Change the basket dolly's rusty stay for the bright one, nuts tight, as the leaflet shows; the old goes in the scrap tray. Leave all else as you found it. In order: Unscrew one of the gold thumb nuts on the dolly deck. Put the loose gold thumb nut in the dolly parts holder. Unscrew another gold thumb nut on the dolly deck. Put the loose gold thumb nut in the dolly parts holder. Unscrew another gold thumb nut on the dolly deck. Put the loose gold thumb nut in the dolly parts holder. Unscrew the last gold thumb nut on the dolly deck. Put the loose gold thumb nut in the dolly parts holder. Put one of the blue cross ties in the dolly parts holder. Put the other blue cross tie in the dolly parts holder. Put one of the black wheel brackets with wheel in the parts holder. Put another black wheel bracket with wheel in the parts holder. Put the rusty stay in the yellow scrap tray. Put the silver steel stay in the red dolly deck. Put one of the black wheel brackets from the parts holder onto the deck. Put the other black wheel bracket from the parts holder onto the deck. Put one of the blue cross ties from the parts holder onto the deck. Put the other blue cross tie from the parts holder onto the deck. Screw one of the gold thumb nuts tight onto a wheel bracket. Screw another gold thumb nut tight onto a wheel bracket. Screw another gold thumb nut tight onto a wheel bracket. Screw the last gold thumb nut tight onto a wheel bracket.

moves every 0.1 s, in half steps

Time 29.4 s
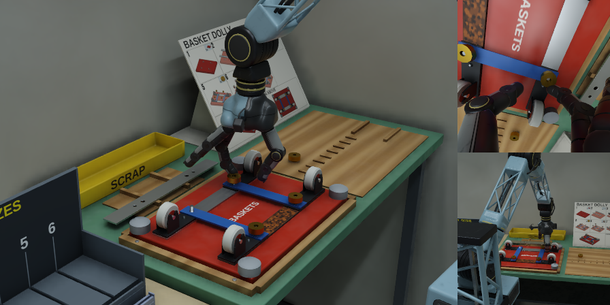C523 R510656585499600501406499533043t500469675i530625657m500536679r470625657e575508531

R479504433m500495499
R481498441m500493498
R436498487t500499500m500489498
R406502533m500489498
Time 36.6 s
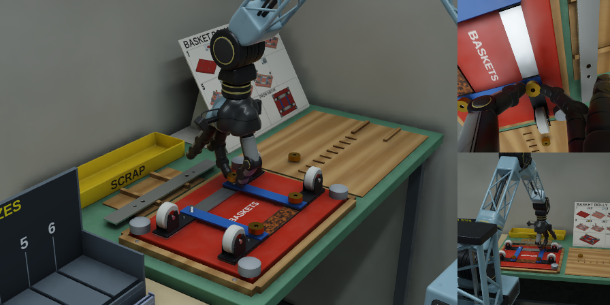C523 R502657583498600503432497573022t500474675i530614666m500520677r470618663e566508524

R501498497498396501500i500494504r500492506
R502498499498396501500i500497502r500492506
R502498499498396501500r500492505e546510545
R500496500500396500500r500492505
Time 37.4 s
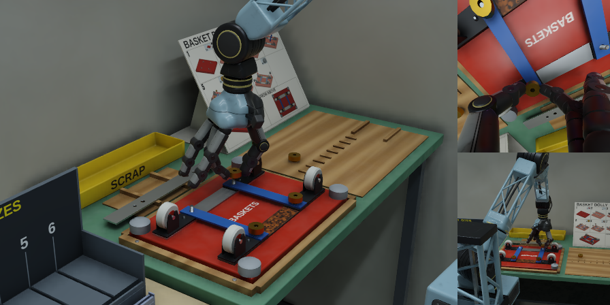C523 R502654584497600498408496460022t500474675i530603673m500520677r470601673e581511539

Rr500495502
Rr500495502
R503490501500504500500
R501464504500510500500
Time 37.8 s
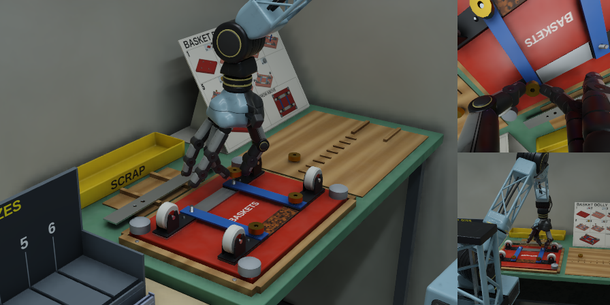C523 R502653584497600498408496461022t500474675i530602674m500520677r470595676e582511538

R505440515500530500500
R516434539500566500500
R527448565501596502500
R533470588501608502500
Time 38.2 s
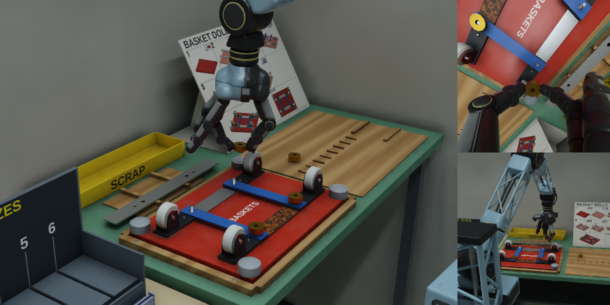C523 R506641593496600501401496511022t500474675i530601674m500520677r470595676e583505533

R539490599501610502500
R539500603501610502500e482522515
R540500600502610499500e478526516
R541498602502610499500
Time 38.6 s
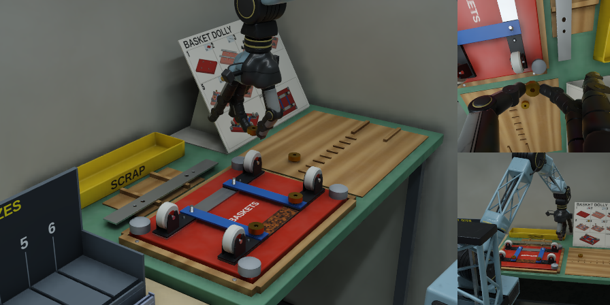C523 R514641614497600503439495579022t500474675i530601674m500520677r470595676e579509535

R538502601503610501500
R538512601504610501500
R535526592504608499500
R527550575504606499500
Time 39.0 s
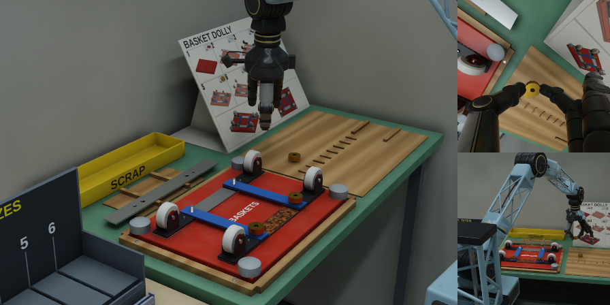C523 R521643632500600505503495600022t500474675i530601674m500520677r470595676e572518540

R520572557504596499500
R515584535504572499500
R507582519504546499500
R503566508502522499500
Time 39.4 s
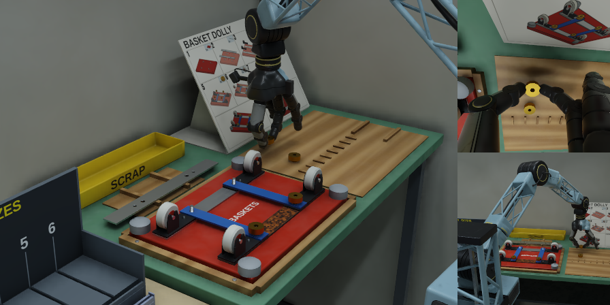C523 R524659641504600505554494584022t500474675i530601674m500520677r470595676e563531546

R501546502t500507498i500505497m500489496
R500522500t500502499i500502499m500497499
R499510498t500499500i500501500m500501500
R499504498i500499500
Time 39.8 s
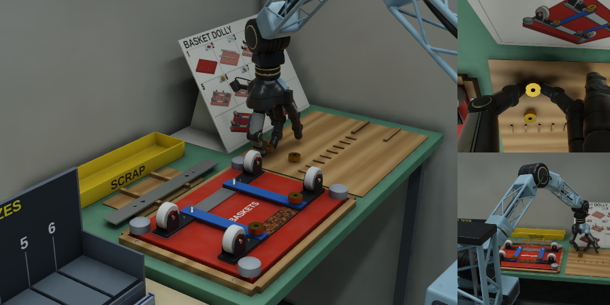C523 R524665641504600505557494582025t500474675i530602674m500522678r470595676e561534548

Rt500498500
Ri500498502m500500499
Rt500494501i500501500m500503500r500505497
Rt500490501i500510494m500509499r500514493
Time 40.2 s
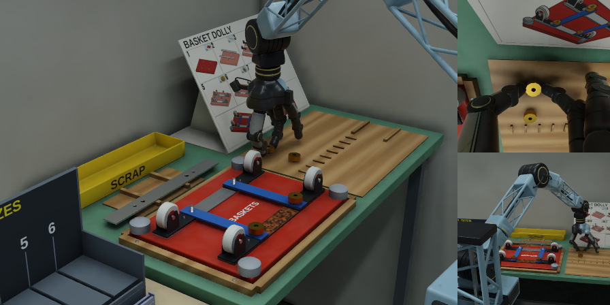C523 R524665641504600505557494582026t500473674i530601674m500523678r470596675e562534548

Rt500488502i500517488m500510500r500520488
Rt500488501i500512491m500506500r500519488
Rt500489502i500515488r500514490
R499486498t500490502i500513489m500499501r500510493
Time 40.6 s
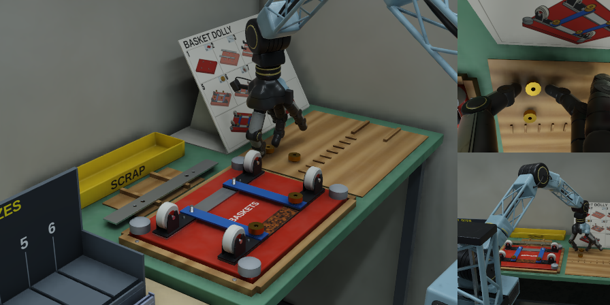C523 R524664641504600505557494582044t500464675i530615665m500532678r470620661e562534548

R499458496
R498422482502490499500t500499500r500503498
R496400463500476500500t500506500
R491408433498464501500t500508499i500506495
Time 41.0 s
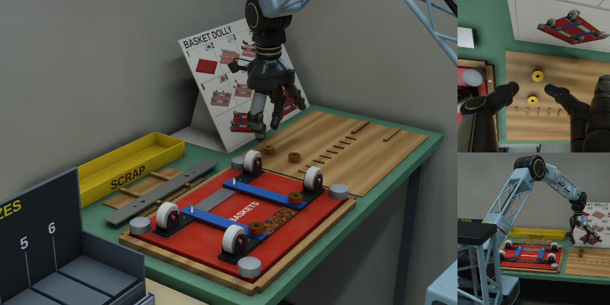C523 R523648636503600506547493588046t500462676i530619662m500531678r470624658e564525542

R490436406496460501500
R488466383496460499500r500501499
R487484373496460499500
R484498370496460499500i500501499
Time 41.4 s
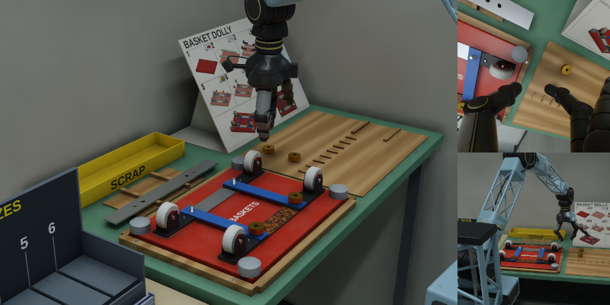C523 R521642612500600505520495598041t500466676i530624658m500531678r470625657e570509528

R486500369496460499500
R486500369496460499500e526452446
R486500371496462499500e524456449
R487500373496462499500i500502498e521460450
